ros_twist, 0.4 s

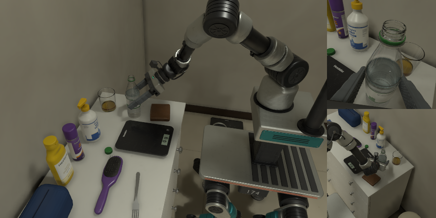R 627 49 87, 73 36 -58, 44 -90 0, 72. Camera 311 866 772, 15 -75 -65, -98 -20 1

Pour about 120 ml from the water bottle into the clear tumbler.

twist: {linear: {x: 0.000, y: 0.000, z: 0.000}, angular: {x: 0.00, y: 0.00, z: 0.00}}
gripper: {position: 0.064}
